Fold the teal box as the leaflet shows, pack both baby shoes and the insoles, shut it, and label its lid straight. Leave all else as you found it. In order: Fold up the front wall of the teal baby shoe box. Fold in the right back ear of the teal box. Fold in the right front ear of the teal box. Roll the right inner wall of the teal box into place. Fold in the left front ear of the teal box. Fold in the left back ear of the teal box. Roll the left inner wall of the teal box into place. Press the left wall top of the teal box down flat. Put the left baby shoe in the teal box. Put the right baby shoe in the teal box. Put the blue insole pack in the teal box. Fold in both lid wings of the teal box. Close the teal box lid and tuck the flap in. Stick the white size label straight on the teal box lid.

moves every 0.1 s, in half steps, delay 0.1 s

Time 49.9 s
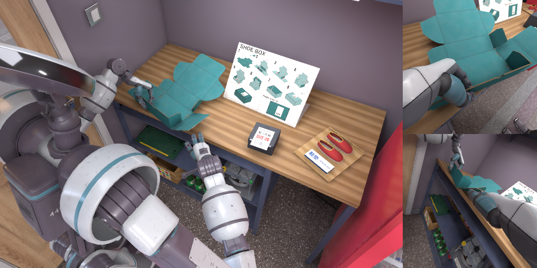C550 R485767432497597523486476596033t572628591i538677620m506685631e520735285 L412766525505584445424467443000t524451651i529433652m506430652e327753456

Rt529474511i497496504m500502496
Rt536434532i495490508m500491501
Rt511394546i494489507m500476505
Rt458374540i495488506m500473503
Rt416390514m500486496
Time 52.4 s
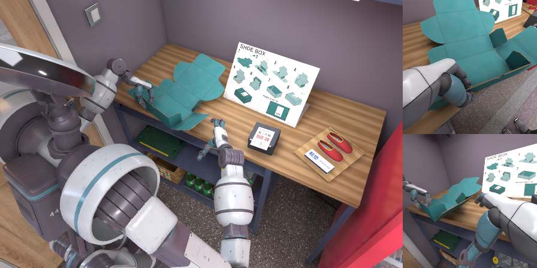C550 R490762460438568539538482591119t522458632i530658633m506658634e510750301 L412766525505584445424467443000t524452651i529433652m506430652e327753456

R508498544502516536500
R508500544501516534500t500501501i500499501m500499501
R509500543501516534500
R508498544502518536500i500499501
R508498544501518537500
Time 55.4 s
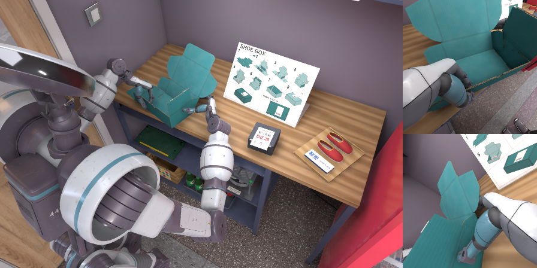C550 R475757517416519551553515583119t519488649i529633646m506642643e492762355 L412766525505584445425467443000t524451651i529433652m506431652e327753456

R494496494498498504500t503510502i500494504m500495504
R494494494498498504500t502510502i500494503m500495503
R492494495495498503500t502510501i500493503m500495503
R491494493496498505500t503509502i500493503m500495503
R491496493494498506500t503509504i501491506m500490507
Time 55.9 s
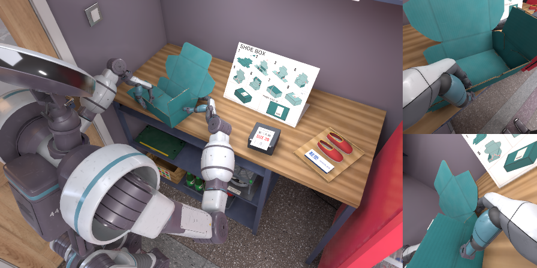C550 R474755514414517548550518584109t518500652i529625651m506634648e493762354 L412766525505584445425467443000t524451651i529433652m506431652e327753456

R493498492494498506500t503502503i501495504m500493505
R491496493493498509500t504506502i501489502m500486504
R490498492492498510500t504503501i500493501m500491502
R488500491489498513500t503495500i500501500m500498501
R489498493489498513500t504488499i500507499m500504500
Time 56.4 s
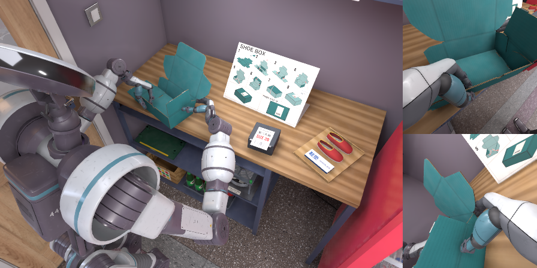C550 R473754511412514545547526584092t518505655i530616656m506619655e494761353 L412766525505584445424467443000t524452651i529434652m506431652e327753456

R487498494489498513500t503485498i500508499m500507500
R492496495490496511500t502491499i500504499m500502500
R494494494492496510500t501495499
R495490496493496511500t500503500i501500500m500496500
R492488495490496515500t500504501i500496501m500499500
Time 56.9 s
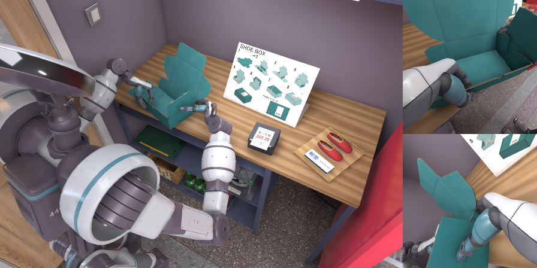C550 R471753509409508542542537583114t521490653i529626654m506624655e495761352 L412766525505583445424467443000t524452651i529434652m506431652e327753456

R494490497492496514500t500515503i500489503m500496500
R496494500495498508500t501525504i499482504m500492501
Rt501528503i500482503m500490501
Rt501517501i500488501m500493500
Rt501504499i500496499m500498499
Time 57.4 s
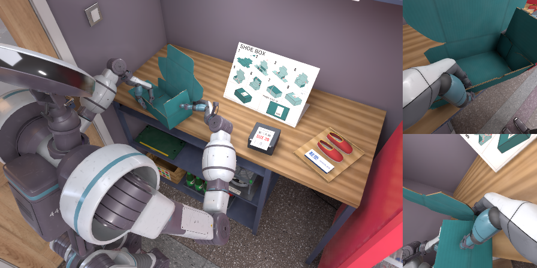C550 R470750508408503540537544582079t521514657i529610658m506617655e495761353 L412766525505583445424467443000t524452651i529434652m506431652e327753456

Rt501495499i500502499
R498502501498502501500t500492499i500503499m500501500
R496496498489510504500t500490499i500505499m500502500
R494490494482520508500t500487498i500507498m500503500
R491488493480524509500t500486498i500508499m500504500
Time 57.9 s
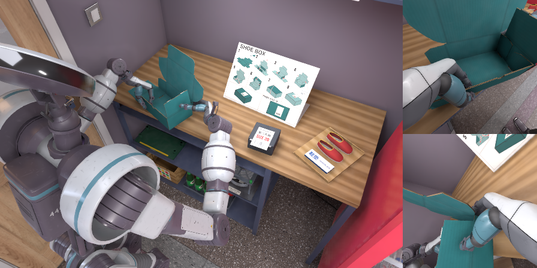C550 R470750508410503543539548578089t521507655i530614656m506619655e495761352 L412766525504583445424467444000t524452651i529434652m506431652e327753456

R490492499482524506500t501491498i500504499m500499500
R490494503487520501500t501498500i500500499
R491496508489516497500t501510501i500492501m500493500
R492500510491514496500t502522502i500487501m500490500
R492500510491516493500t502529501i500483502m500488500
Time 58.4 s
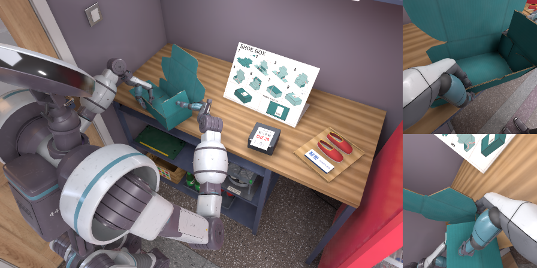C550 R468748508419507558551558564098t521500654i530615655m506621654e490764349 L412766524504583445424467444000t524452652i529434652m506431652e327753456

R489502509491516493500e474510506
R490504511492516491500t501519498i500488499m500489500e476508507
R493506511492516491500t500515497i500490498m500489499e491504508
R493506511493518488500t500516496i500488497m500486499e500500507
R492506510495518487500t500515496i500485497m500480499e494502506
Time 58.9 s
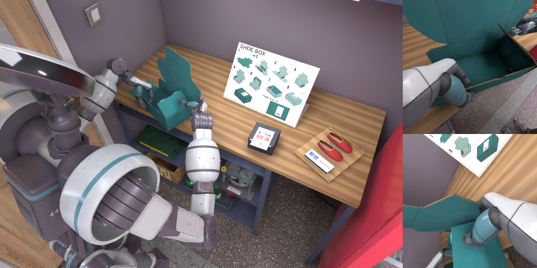C550 R467748511428516567562558553054t523528654i530596655m506608654e485766351 L412766524504583445424467444000t524452651i529434652m506431652e327753456

R492506510496518486500t499508497i500490498m500487499e494500506
R491506508496516486500t499498500i500499500m500492500e502498508
R492506510497516483500t498491501i500506501m500496500e510494508
R492508510497516483500t498484502i500512501m500501500e498500508
R491510508500514484500t498489502i500505501m500498501e494500506
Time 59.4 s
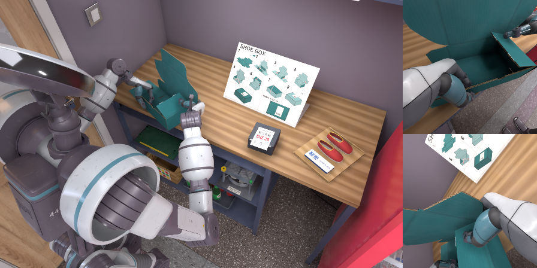C550 R466750512441526576576550542041t523531652i530589654m506595654e486765353 L412766524504583445424467444000t523452652i529435652m506431652e327753456

R492512507502514483500t498488501i500506501m500501501e488504503
R494512506503512482500i500501500m500499500e492502502
R493512504503512482500t498493500i500503500m500502500e489504502
R495512503501514481500t497497500i500501500m500500499e499500503
R496508498491518484500t497495500i500504500m500504500e517490520
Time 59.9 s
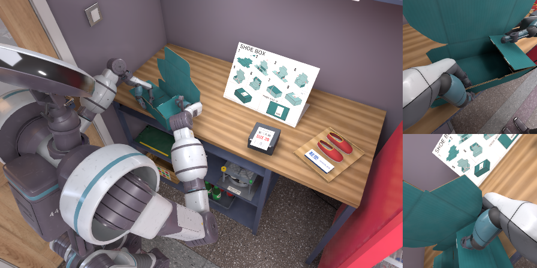C550 R465752514454533582586538533060t523516654i530597654m506597655e484765354 L412766524504583445424467444000t523452652i529435652m506431652e327753456

R502504492480522486500t497497499i500502500m500502500e514486536
R505502488471526487500t497494499i500506500m500506500
R504502486470528488500t497497499i500504500m500503500e473496553
R504500486469528486500t497495499i500508500m500505500
R502502487469526486500t497498500i500505500m500502500
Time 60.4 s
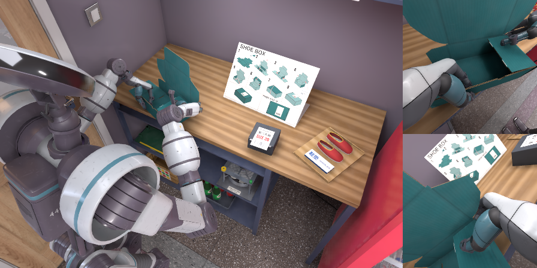C550 R467753511475552582594532509073t522509653i530603655m506602655e484764362 L412766524504583445424467444000t523452651i529434652m506431652e327753456

R494504490465522488500t497497500i500505500m500505500
R485504490463518492500i500501500
R476504491458512492500t496499500e472476575
R473502493461510493500t496500500e476474570
R482504497474506495500t496501500
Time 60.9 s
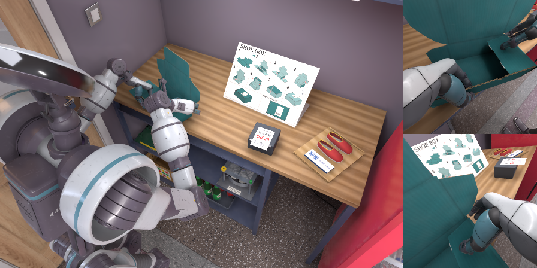C550 R465753507491575565596524485082t522505653i530608655m506607654e476761378 L412766524504583445424467444000t523452652i529435652m506431652e327753456

R491504501t496502500
R500506500t497502500
Rt497503500
hold
R497502502493500500500t500502500
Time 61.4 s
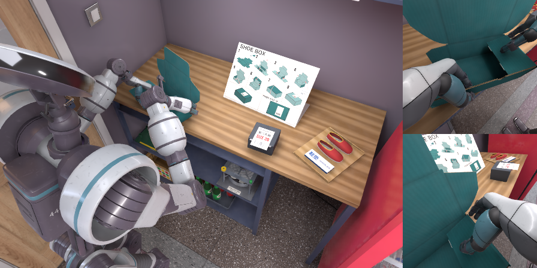C550 R463754506493580559596522482081t521506653i530608655m506607654e474758384 L412766524504583445424467444000t523452652i529435652m506431652e327753456

R490502499485502497500t500506500i500497500m500498500e497486527
R484500500479504496500t501511500i500493500m500497500e475488536
R484504500478506494500t500516500i500490500m500494500e404508526
R482512501476508491500t500524498i500485499m500491499e356518515
R482518501476508486500t500526497i500483498m500490498e357510512
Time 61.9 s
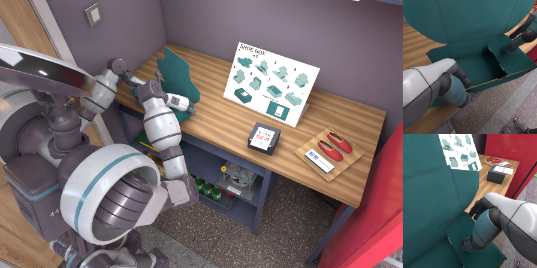C550 R460754505496588548595517476066t523516653i530602655m506603655e466757389 L412766524504583445424467444000t523452652i529435651m506431652e327753456

R485518506478508483500t500519497i500486498e391496516
R486520508483508482500t499511498i500483498m500491499e419492515
R486522511485506483500t498500500i500486499m500494500e441492514
R487524510488504484500t498495501i500489500m500497501e458494511
R489528509491502489500t498491502i500491500m500501501e480498502
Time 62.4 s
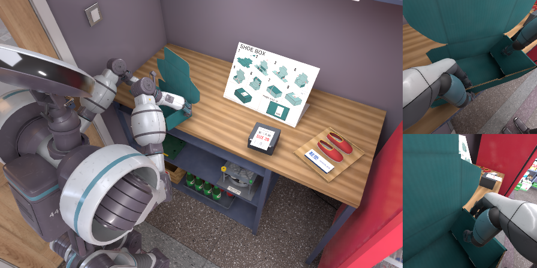C550 R459757504511594533594500467039t524534651i530598654m506590653e441757394 L412766524504583445424467444000t523452652i529435651m506431652e327753456

R494530506496498493500t499495501i500487499m500501501e501504495
R498528504498496497500t500506499i500482498m500498500e518506492
R501526502501496497500t501517496i500478497m500495499e525508488
R501522502503494498500t501518495i500478496m500494498e529510485
R501520502504492500500t500518495i500475495m500492498e531512482
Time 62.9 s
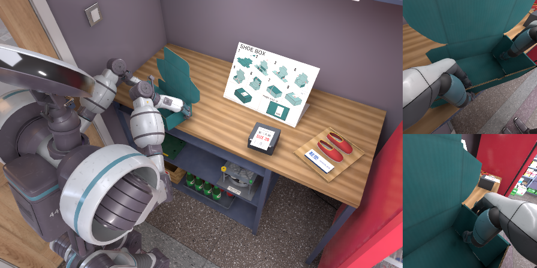C550 R459762504517594530594494467034t524536651i529594654m506588653e441758393 L412766524504583445424467444000t523452652i529435651m506431652e327753456

R501520502505492501500t500512497i500475495m500493499e531512482
R501518502507496500500m500494500e531508486
R500514500511510503500i500477495m500495500e517504493
R499510498516524504500t499505499i500479495m500495499e485502495
R498508497519532505500t499506499i500480495m500495499e459502497
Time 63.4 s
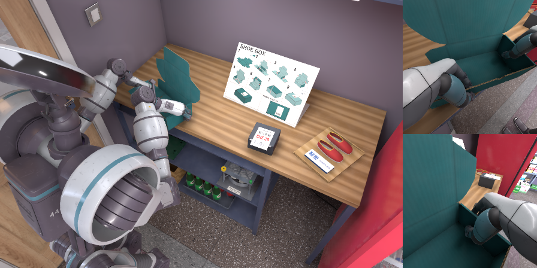C550 R460764502518591537593496464011t524549648i529582653m506578652e448760390 L411766524504583445425467443000t523452652i529435651m506431652e327753456

R496508498519532505500t499507499m500496500
R498506497521528499500t499509498i500484496m500496500e475504494
R501504497523520491500t499510497i500484495m500496500e505506488
R502502496524510481500t500511496i500483495m500496499e534510482
R503500498523504480500t500513496m500496500e552510481
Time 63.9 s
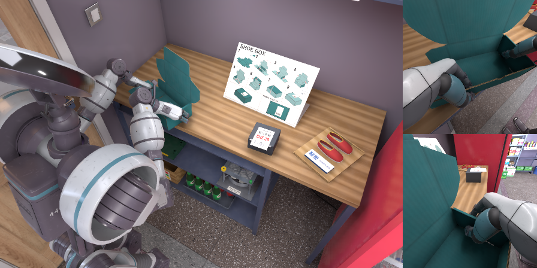C550 R461764502529583548582503443005t524548650i529575653m506572651e442760388 L411766524505583445424467444000t523452652i529435651m506431652e327753456

R503500501514500485500t500515495e548504490
R504496502t500517494i500485495
Rt500519493i500485495m500497499
R503496501m500496499
Ri500485495
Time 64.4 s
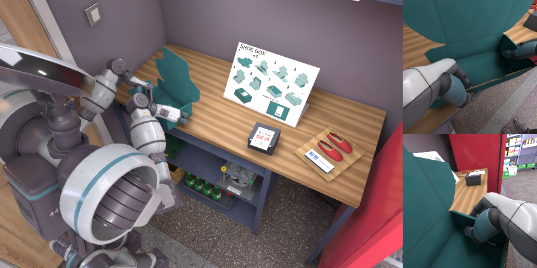C550 R461764502537576554582500443004t523547651i529573653m506570652e449761387 L411766524505583445424467443000t523453652i529435651m506431652e327753456

Rt501520493i500484495m501496499
hold
Rt501521492m501495498
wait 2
Lt501484494i500506498
Lt500495499i500502500m500501500
Lt500501500i500499500m500499500
hold
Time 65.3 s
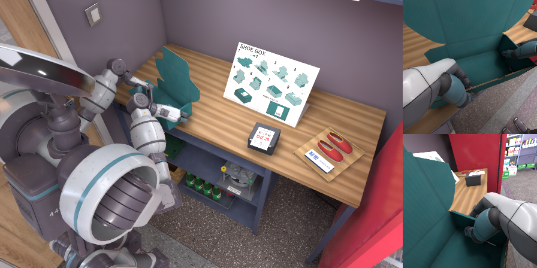C550 R461763501537576554582500443004t523546651i530572654m507569652e449761387 L412767524505583445424467443000t523453652i529435652m506431652e327753456

Lt500500499i500499500m500497501
Li500498500m500496502
Lt500502499i500496500m500492502
Lt500508500i500489501m499486504
Lt499511501i500488502m499483505
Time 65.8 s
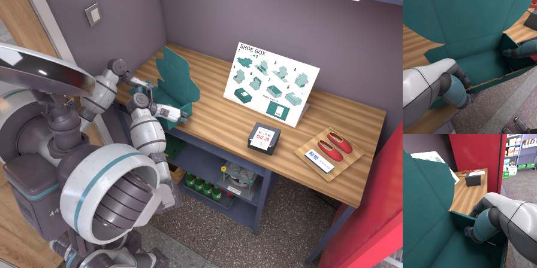C550 R461763502537576554582500443004t523546651i530572654m507569652e449761387 L412767524504584445424467444004t523457651i529431652m507432649e327753456

Lm498479507
Lt499504501i501495502m498477507
Li501497501m498475507
L503502501500502500500m498474508e492496502
Rt501521492m500495497 L509468495504504495500m498474508e470480516
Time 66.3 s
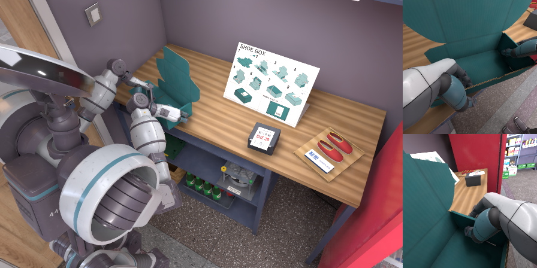C550 R461763501537576554582500443004t524546651i530572654m507569652e449761387 L411767524504584445425467444023t522466653i530419654m506426649e327753455

L515432486507504491500i500499500m498475507e469476518
L518406480509506488500m499485504e485482518
R504498500502496499500t500517495i500487495e517500497 L521396481512508486500i500501500m501504499e488480523
R527502495500488500500t500513496i500489496m500496498e556504485 L532406483518512483500m502515497e493482523
R553504495500478500500t500516495i500487495m500495498e598502473 L547420489523518480500t500501500i500504500m501519496e508490518
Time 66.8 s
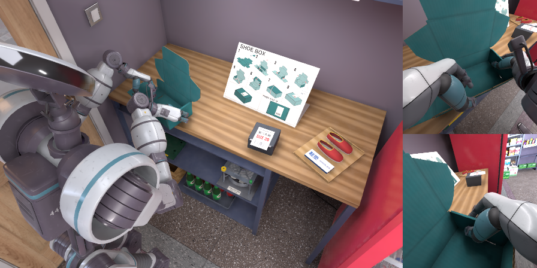C550 R462763502536576554583500444004t524546652i530572654m506569652e450761387 L416748521508588453419478445035t522466653i530419654m505403657e322749460

R567504495501472502500t500514495i499489496m500495498e615500463 L563444493530526476500i500504500m501516498e528504509
R567504495501470502500t500516494i499487495m500494497e604500455 L575464498535530473500t500497500i500502500m500500499
R564500495500470500500t501519493i499485494e586500454 L578478498537532472500t501487497i500507498m500499499
R561498497500470500500t502520492m500493496e576500451 L575480502538532473500t500499500i500502500m500502500
R559498498500472500500t502521492i500483493m501491496e573496450 L574480503539534472500t499499501i500503501m500509501
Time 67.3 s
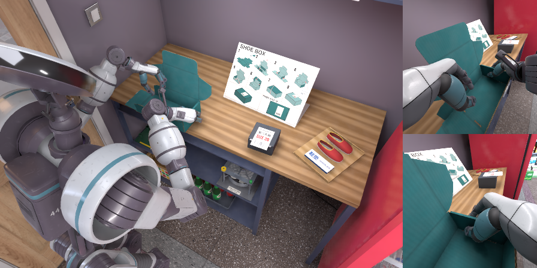C550 R477763501523576561594500465004t523547652i529572654m506569652e474761378 L433736521520595475407511465019t522460652i530425653m506416654e328749462

R559500498500472500500e573494450 L577482501539534472500t499502502m500504501
R560500499500472500500e573490450 L585488494537532476500t500498501i500504500m500504500
R553502499501472502500e565490453 L591498486533528481500t500495500i500506500m500505500
R532502500503482501500 L595508476525524488500t500494500i500506500
R512504500 L597518471521520492500t500495500i500505500m500505500
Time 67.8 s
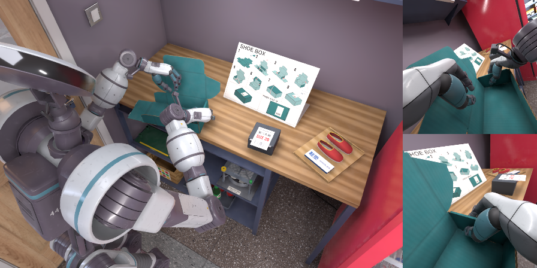C550 R490763500507576565599501488004t523546652i530572654m507569653e491759366 L455733520536593497407536499012t522460653i530429655m506425655e339752462

R498506501t501518494i500486495m500492496 L596522469519518496500t500495500i500506500m500506500
R498506501t501513496i500489496m500494497 L595522468519518496500t500495500m500506500e560508499
R500506500 L596522467517520497500t500495500m500506500e563506497
L594526466516518495500t500495500e559508493
Rt501516494i499487495m500493496 L580538474512518486500t500497499i500502499m500502499
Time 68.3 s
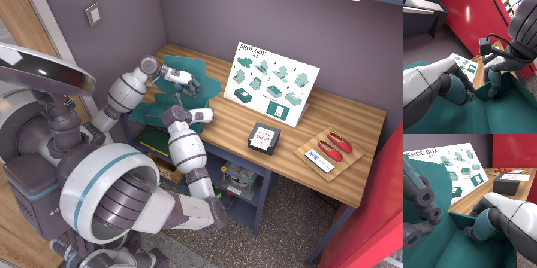C550 R491764501507575565599500489004t524546652i530572654m506569652e493759364 L479738511539592505410537521000t522452654i530435655m506434655e354754463

Rt500514495i499489496 L558552480508516482500t501488496i500508497m500504498
Rt500516495i499488496 L530538492503508485500t502482494i499512495m500506497
Rt501519493i500486495m500492496 Lt501486495i499509496m500505498
Rt501521492i500484494m500491496 Lt501495498i500505498m500501500
Lt500500499i501502499m500498501
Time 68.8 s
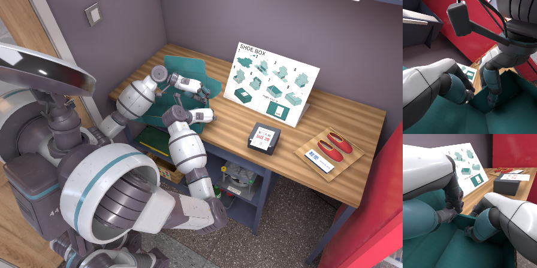C550 R491764501507575566599501489003t524546652i530571654m506569652e493759364 L490745508549587506416545530000t521448652i530435655m506438653e361757458

Rt501522492
R499506498 L500506500500498500500i500501499
R499510498 L498510497500494500500
R500512500 L499514494500492500500
R500514500 L499514494500490500500i500502500
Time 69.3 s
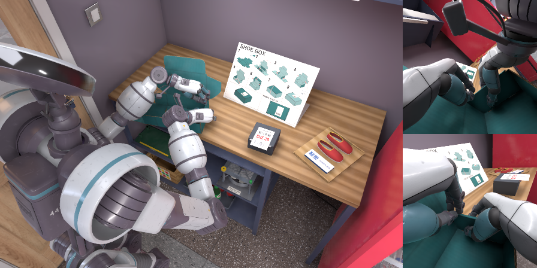C550 R491764500507575566599500489003t524546652i530571654m506569652e493759364 L490746507549587507415545528000t521450652i531435654m506437654e360758457

R500516500 L498516497
L496518500500496500500
L493518504t501498500i499503499
L493522504
L491528505t502488496i499512495m501504498
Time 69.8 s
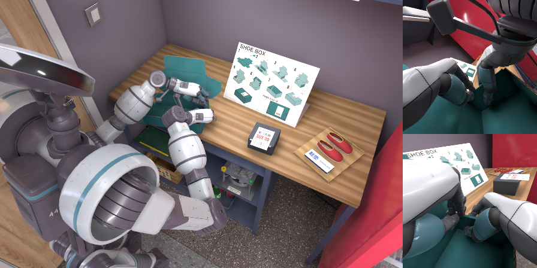C550 R491764500507575566599500489003t524546652i530571654m506569652e493759363 L488749507549587509414546524000t521449652i530433656m506436654e358760453

Rt500521492m501490495 L492532507t503478492i499520492m501507497
L492536507t503476490i498527490m501508496
L492542507t502486495i498523492m500505498
L491548505t500496498i498519493m500502499
L491552505t499503500i498514496m499499500
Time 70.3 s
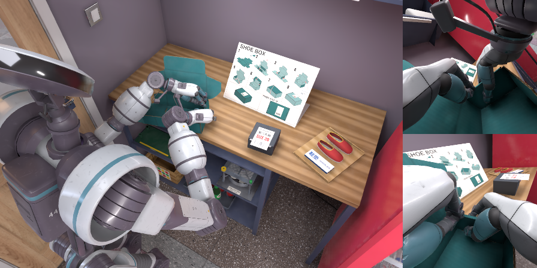C550 R491765500507575566599500489003t525546652i530571654m506568652e493759363 L486750507551586509415548523000t522442651i530430657m506439653e356760452

L493552509t499506501i501511497m499497501
Lt499506501
Lm500498501
Lt499500500i500519495m501500500
Lt500498500
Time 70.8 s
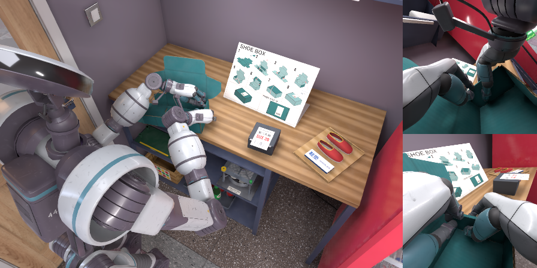C550 R491765500507575566599500489003t525546652i531571654m506568652e493759363 L485750508553585509416550523000t521448651i530424658m505436654e354761451

L503548505
L500554504t501498500i499520495m500501499
L499558505t500499500
Rt498521492 Lt500499500i500520495
hold
hold
